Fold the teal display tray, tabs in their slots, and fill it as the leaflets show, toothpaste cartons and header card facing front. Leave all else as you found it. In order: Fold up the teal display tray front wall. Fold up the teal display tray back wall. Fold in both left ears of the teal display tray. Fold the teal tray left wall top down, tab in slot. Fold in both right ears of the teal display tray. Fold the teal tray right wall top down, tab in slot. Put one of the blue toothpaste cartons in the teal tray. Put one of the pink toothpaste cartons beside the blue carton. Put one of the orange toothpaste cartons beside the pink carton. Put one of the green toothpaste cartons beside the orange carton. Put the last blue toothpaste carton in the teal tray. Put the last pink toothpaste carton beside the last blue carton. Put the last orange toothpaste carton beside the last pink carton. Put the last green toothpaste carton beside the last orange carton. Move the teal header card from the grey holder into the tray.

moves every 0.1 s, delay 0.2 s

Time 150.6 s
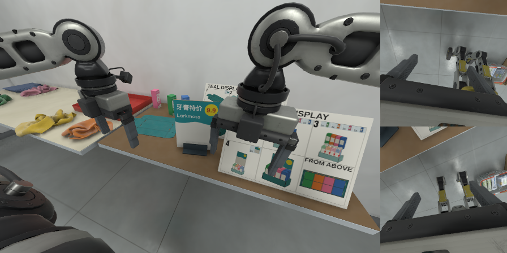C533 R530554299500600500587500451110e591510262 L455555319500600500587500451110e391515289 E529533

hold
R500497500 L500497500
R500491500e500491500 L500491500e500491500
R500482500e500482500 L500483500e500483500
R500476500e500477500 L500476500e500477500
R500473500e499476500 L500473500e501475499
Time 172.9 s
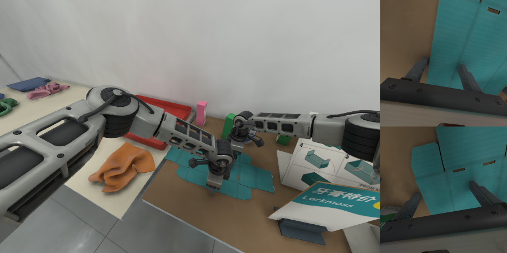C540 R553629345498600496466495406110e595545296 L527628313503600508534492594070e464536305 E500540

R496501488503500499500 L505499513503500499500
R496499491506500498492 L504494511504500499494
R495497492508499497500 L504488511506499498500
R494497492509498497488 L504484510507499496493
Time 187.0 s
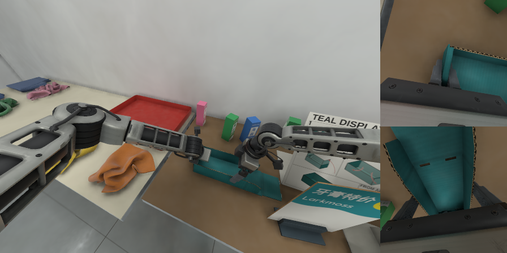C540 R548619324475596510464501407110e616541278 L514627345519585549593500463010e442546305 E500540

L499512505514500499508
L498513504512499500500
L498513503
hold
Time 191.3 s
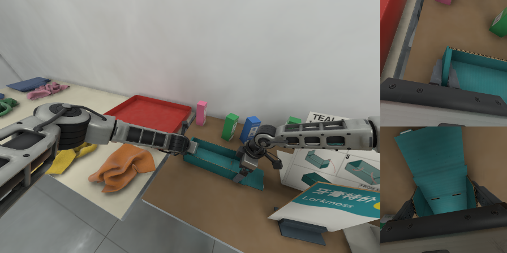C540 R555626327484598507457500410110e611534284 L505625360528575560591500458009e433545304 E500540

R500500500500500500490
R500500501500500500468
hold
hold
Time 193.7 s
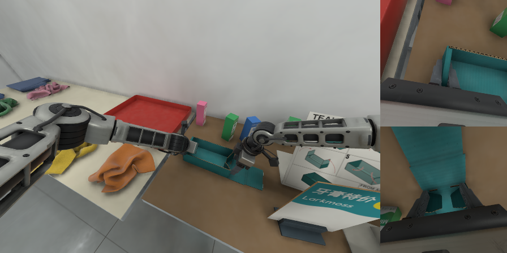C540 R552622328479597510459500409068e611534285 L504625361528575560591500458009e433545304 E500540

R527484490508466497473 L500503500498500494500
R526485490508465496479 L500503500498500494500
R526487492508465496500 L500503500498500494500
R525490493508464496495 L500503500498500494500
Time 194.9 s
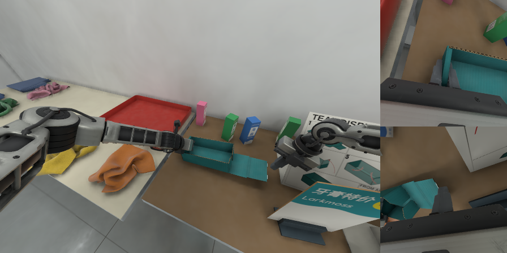C540 R583610320476596511581526448000e629532255 L504625361543573553589478459009e427546303 E500540

R490500507502493499500 L501503500499500495500
R486499508501496500500 L501503500500500498500
R482494509 L502503499503500505500
R477489510501500501500 L504503498506501511500
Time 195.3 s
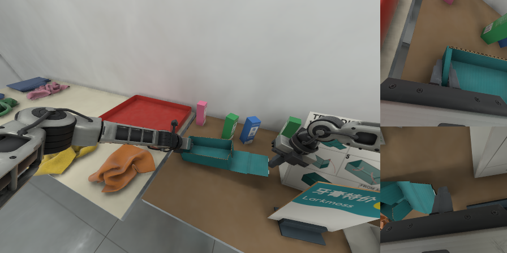C540 R580610322477597511587526458000e628530257 L503625361547572551587472460009e426546302 E500540

R469490514501500503500 L507503497507501513500
R467495516501500504500 L507503497506501511500
R466500516503500506500 L506504498505501508500
R468506515505501508524 L505504498503501505500
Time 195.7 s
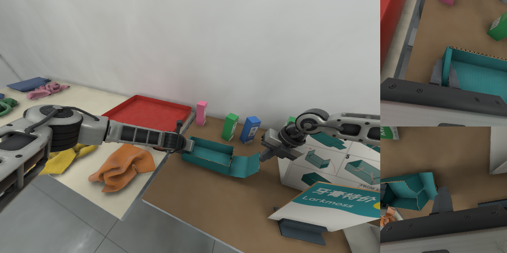C540 R569606327474596512587529459000e624529266 L504625361532575558591494458009e431545304 E500540

R475512513510503508500
R482517510515505507540 L504503498501500499500
R485516508517506503540
R484513507516507499525
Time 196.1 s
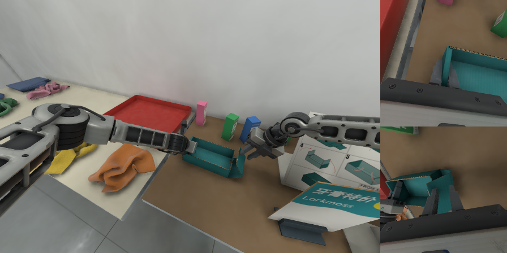C540 R559609332466591523582541461039e622530270 L504625361528575560591500458009e433545304 E500540

R481510508515508495505
R479509510513508489500
R483509510510507483478
R492513507504505479500
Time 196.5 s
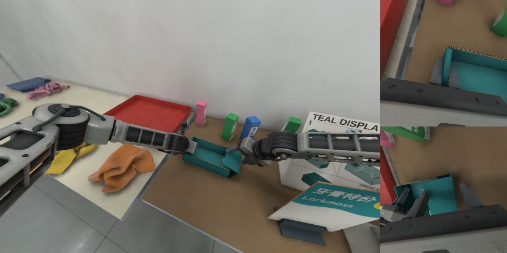C540 R551614335473584546580547462069e621535272 L504625361528575560590501457009e433545304 E500540

R500518503498504477486
R504518501494502476500
R505517500492501475497
R505516499492500476500
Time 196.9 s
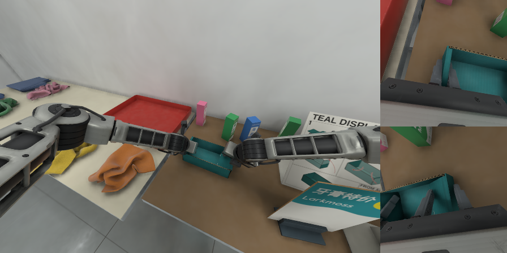C540 R548620338502586551588522459045e609540286 L504625361528575560591501458009e433545304 E500540

R506514498493500480496
R508509497495500488500
R508504497498500497471
R506502498501501503500
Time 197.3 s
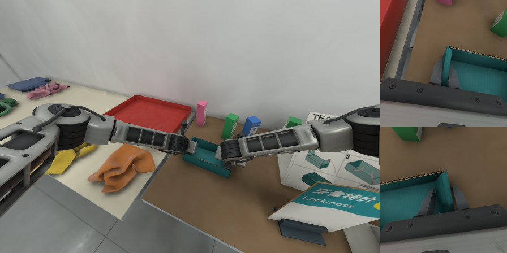C540 R550626337529586542590490458038e595541296 L504625361528575560591501458009e433545304 E500540

R501503499502500506500
R501503500502500506500
R502504501504501503500
R503507502507501497500
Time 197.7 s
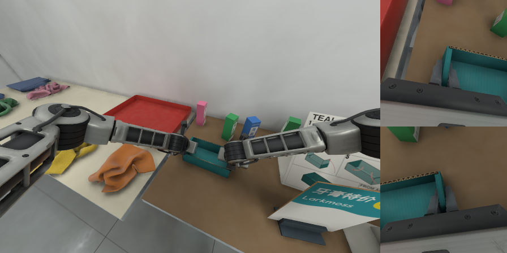C540 R551626337524586544591497458010e597542295 L504625361528575560591501458009e433545304 E500540

R503509503510500492500
R503511503511500490500
R502511503509500492500
R502513501 L502504500
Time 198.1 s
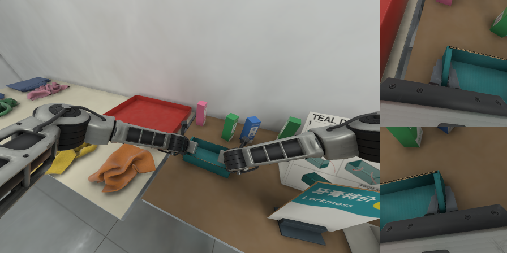C540 R552626338528578556591497458010e596545296 L504625361528574561591501458009e433546305 E500540

hold
hold
hold
R501505500505500498500 L502503500
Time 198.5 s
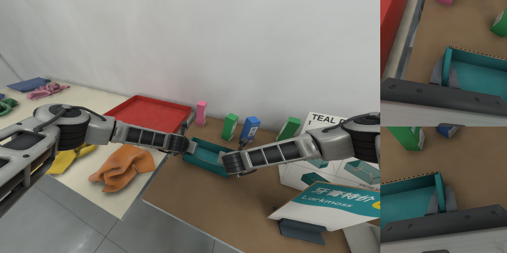C540 R552626339529577557591497458010e596545296 L504625361528575561591501458009e433545305 E500540

R501496499505500500519 L501500499500500499520
R498486494504500501500 L499491494498500500500
R495475489502500500500 L495479488496500501500
R492471486498500501500 L493472485496500502500
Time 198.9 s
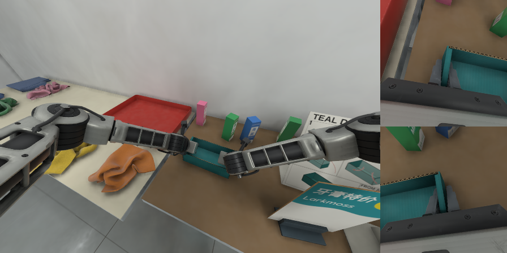C541 R552624336527577558590500457029e597543294 L504624359528576559591500458029e432544304 E500540

R492473485496500502500 L493473484495500502500
R493474484496500502500 L493475484495500502500
R494476485496500502500 L493476485495500502500
R495485491497500501500 L496485490
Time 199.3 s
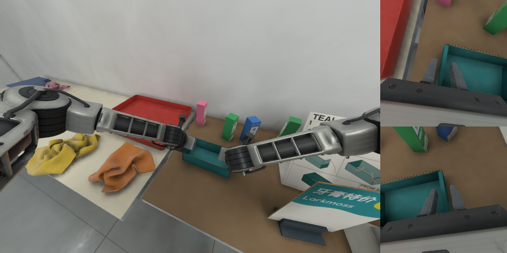C540 R549612330525580554590500457029e600537293 L501612353525580554591500458029e427533304 E500540

R498495497
L500501500
hold
R500500500e499496501 L500499500
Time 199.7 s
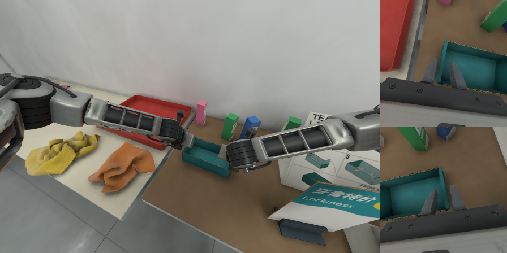C540 R548608328525582552590500457029e600535293 L500608350525582552591500458029e425529303 E500540

R500496500e499492501 L500495500
R500488500e499486500 L500488500e501486500
R500481500e500481500 L500481500e501479501
R500479500e501480500 L501479500e501478501
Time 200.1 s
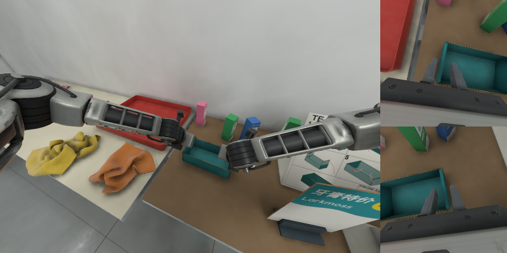C540 R547608328525582552590500457029e600535293 L500608350525582552591500458029e425530303 E500540

R500484500e499484500 L500484500e501483500
R500492500e500491500 L500492500e501491500
R500498500e501496500 Le500500500
hold
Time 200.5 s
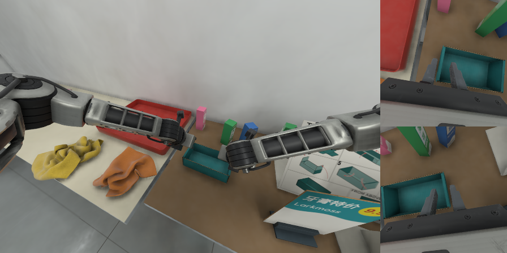C540 R547608328525582552590500457029e600535294 L500609350525582552591500458029e426529303 E500540

hold
hold
R509491496498501501500 L490498500497493496500
R518480491495501503509 L478496501493485492500
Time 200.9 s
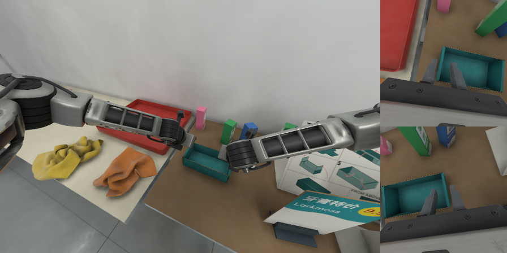C540 R547608328524582552591500457029e600535294 L500609350525582552591500458029e426529303 E500540

R529468486491501505500 L465494501489475488500
R537460482489501506511 L457493501487468484507
R541455480488502507500 L452492500486464483500
R540455480488502507511 L451492500486464483507
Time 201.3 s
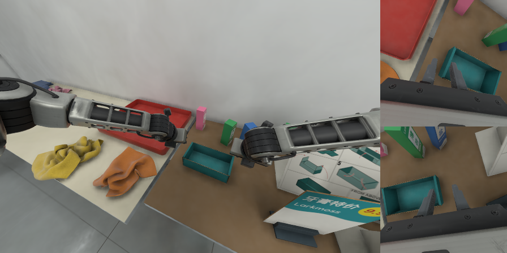C540 R559596322520589542590501456049e615527280 L486606351522585548598480491036e414530299 E500540

R540455480487502506500 L451492501486463484500
R541455480487502506511 L451492501487463485506
R542454480487502506500 L452492502488463486500
R542454479487502506504 L452492502488462487506
